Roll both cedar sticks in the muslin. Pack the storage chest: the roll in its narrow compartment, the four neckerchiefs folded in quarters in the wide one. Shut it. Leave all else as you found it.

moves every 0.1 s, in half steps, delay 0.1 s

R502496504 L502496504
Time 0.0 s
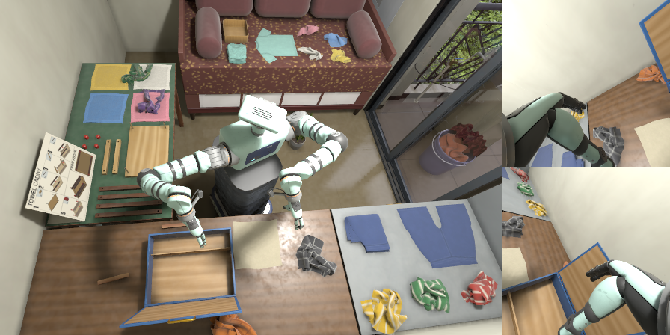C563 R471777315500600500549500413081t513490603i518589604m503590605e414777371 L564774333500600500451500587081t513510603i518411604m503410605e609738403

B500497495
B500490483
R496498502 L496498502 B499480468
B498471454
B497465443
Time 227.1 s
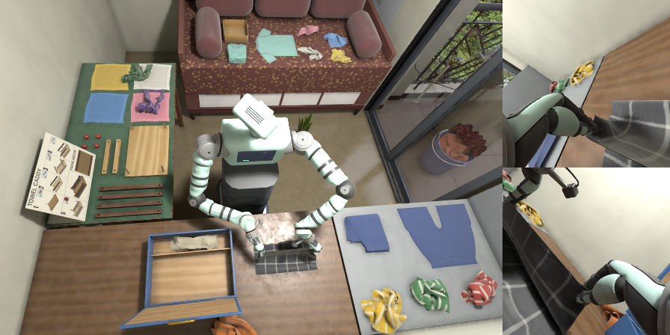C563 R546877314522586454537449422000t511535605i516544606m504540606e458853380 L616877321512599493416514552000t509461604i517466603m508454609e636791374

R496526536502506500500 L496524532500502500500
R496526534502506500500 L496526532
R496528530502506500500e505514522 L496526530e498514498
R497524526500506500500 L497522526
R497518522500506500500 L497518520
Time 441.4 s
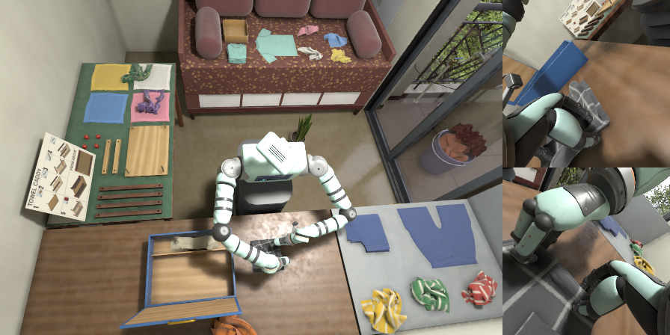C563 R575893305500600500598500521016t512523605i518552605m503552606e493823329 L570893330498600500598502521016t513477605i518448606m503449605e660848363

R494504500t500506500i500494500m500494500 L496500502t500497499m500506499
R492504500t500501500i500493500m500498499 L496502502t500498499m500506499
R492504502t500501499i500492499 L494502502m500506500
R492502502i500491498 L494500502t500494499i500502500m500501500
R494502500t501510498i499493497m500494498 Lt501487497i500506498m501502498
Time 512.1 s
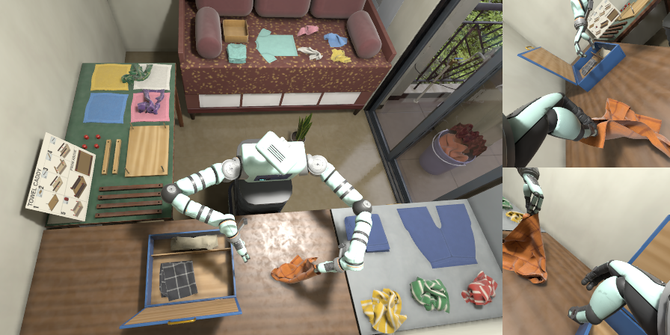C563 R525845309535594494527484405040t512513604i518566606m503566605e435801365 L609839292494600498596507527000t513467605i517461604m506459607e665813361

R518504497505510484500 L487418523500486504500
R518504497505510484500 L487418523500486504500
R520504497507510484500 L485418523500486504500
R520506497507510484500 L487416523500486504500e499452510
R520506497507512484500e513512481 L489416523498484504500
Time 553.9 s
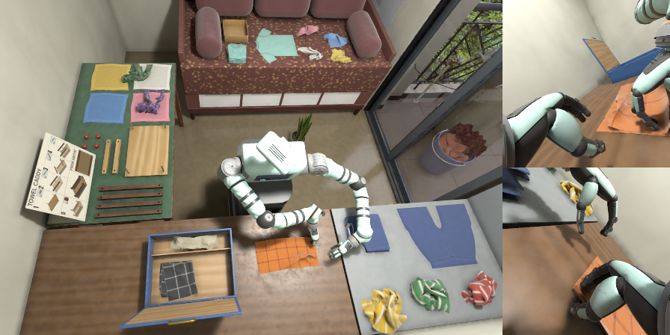C563 R621893339500600498520499402029t513518604i518560605m503560605e545831347 L643880318443581489552546572044t513489605i518432605m503432605e683851411

R498500502
hold
R498500502
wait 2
Rt500505500i500496500m500496500
R498500500t500506500m500495500
Ri500496500m500495500
R498500500t500505500i500496500m500495500
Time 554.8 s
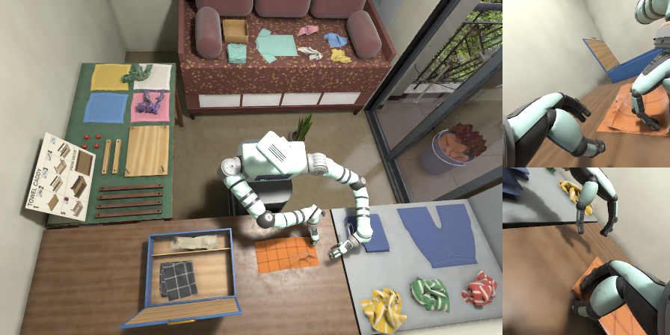C563 R621893339500600498520498402021t513523605i518556605m503556605e545831347 L643880318443581489552546573044t513489605i518432605m503432605e683851411

R498498500t500504500i500496500m500495500
R498498500t500504500i500496500m500495500
R498500500t500505500i500496500m500495500
R498500500t500505500i500496500m500495500
R498498500t500505500i500496500m500495500
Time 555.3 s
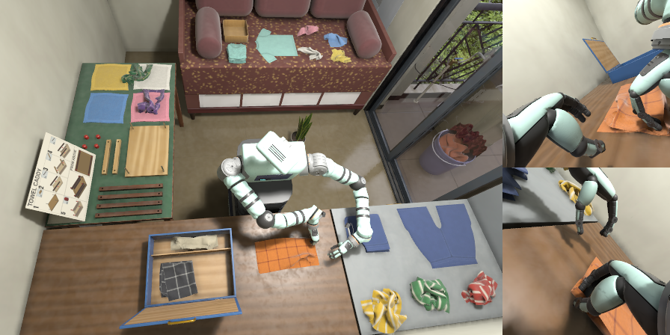C563 R622893338500600498520498402009t513528605i518550605m504549605e545831347 L643880318443581489552546572044t513489605i518432605m503432605e683851411

R498500500t500506500i500496500m500495500
R498500498t500507499i500495500m500495500
Rt500508499i500495500m500494500
Rt500505499i500495500m500494499
R498502500t500504499i500494499m500499499
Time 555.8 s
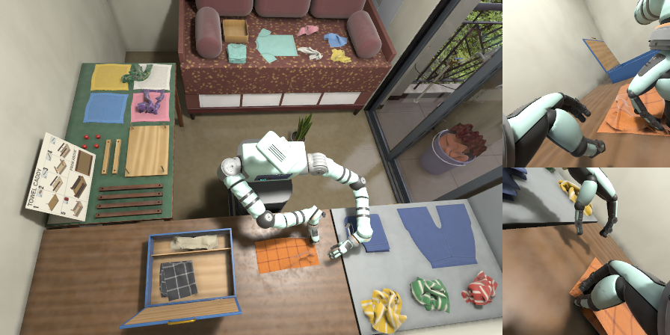C563 R622893337500600498520498402002t513530606i518545606m503544606e545831347 L643880318443581489552546572044t513489605i518432605m503432605e683851411

R498502500i500493498
Rt501510497i500495498m500497498
Rt502516495i499493497m500494498
Rt502521492i498489495m501493497
Rt502521492
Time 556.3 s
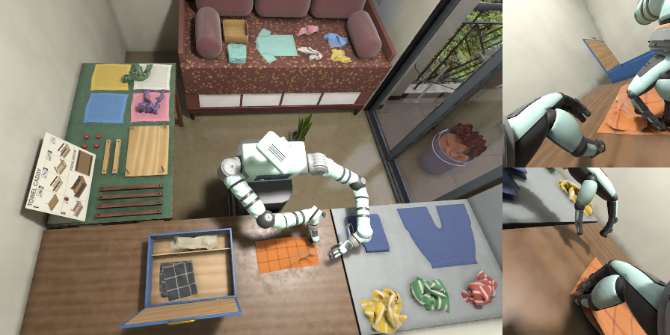C563 R622893337500600498520498402000t512532605i518543606m503542605e545831347 L643880318443581489552546572044t513489605i518432605m503432605e683851411

hold
R496494500498500500500
R496486500494500498500
R496472500490498497500
R496462498486498497500
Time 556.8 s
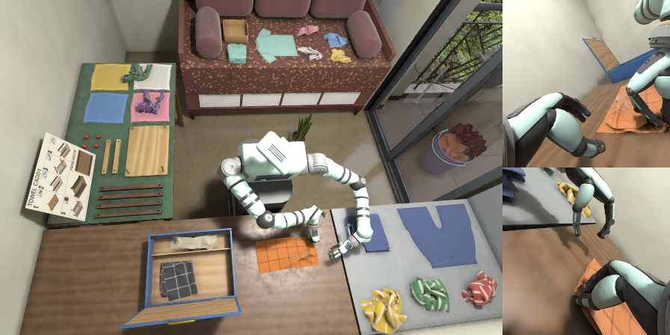C563 R622892337501600496520495402000t511533605i515543605m504541605e545830347 L643880318443581490552546573044t513489605i518432605m503432605e683851411

R496460494486498495500
R497460490488498497500
R497462488488498497500
R497462488488498497500
R497466490488498497500
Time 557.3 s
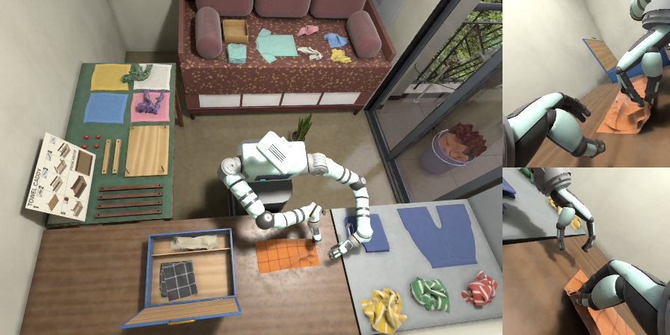C563 R621881333504599483522483404000t511533605i515543605m504541605e543825345 L643880318443581489552546573044t513489605i518432605m503432605e683851411

R496472494490500497500
R498478496494500498500
R498484496496500500500
hold
hold
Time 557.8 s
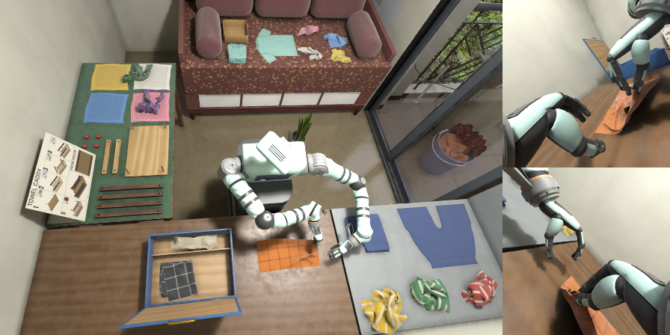C563 R621876331506597477522476405000t511533605i515543605m504541605e543822344 L643880318443581489552546572044t513489605i518432605m503432605e683851411

R498496502
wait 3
L492502506502498502500
L485508509502496504500
L479514513502494506500
L473518515504492506500
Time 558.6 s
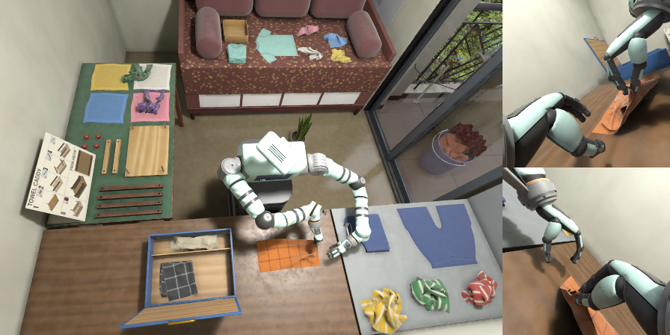C563 R621876331505597477522476405000t511533605i515543605m504541605e543821344 L641882319441580489549546574044t513489605i518432605m503432605e683852412

L473520517506492506500
L471520516504492508500
L469518514502494506500
L467516510502496504500
L466512506
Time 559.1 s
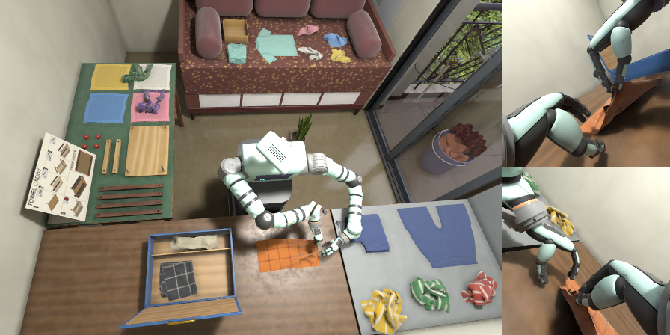C563 R621876331505597477522476405000t511533605i515543605m504541605e543821344 L633888323437577488541546579044t513489605i518432605m503432605e681857417

L462508504
L460504500500500500500
L462500496
L462496496
L464496492
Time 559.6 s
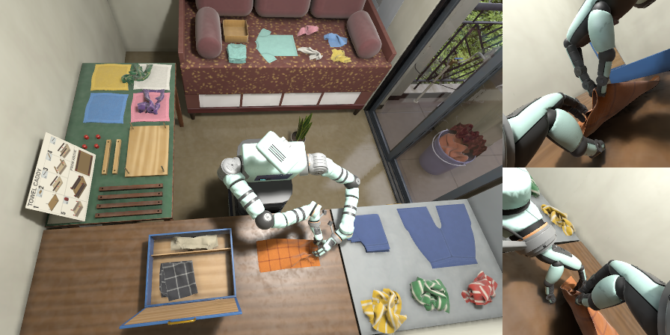C563 R621876331505597477522476405000t511533605i515543605m504541605e543821344 L622890323437576488540546579044t513489605i518432605m503432605e679860415

L477496481
L492496471
L500496466
L504494464
L504494470
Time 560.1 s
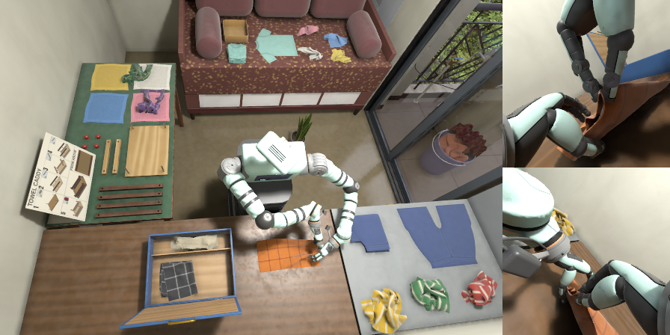C563 R621876331505597477522476405000t511533605i515543605m504541605e543821344 L620890315437576488540546579044t513489605i518432605m503432605e677861409

L501494478
L501494484
L501496490
hold
hold
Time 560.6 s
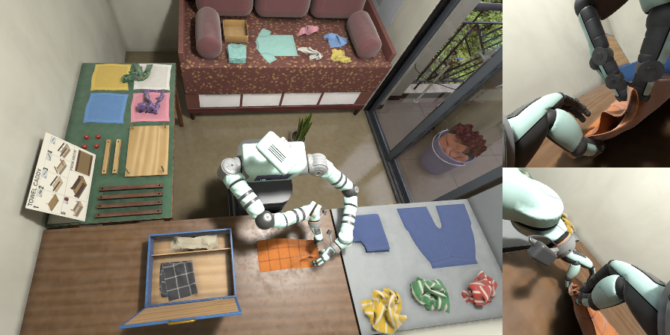C563 R621876331505597477522476405000t511533605i515543605m504541605e543821344 L621890310437576488540546579044t513489605i518432605m503432605e676862403

hold
hold
Re494524498
Re492542500 Le502496494
R498500504498500500500 L496494500
R496502506496500498500 L498490498
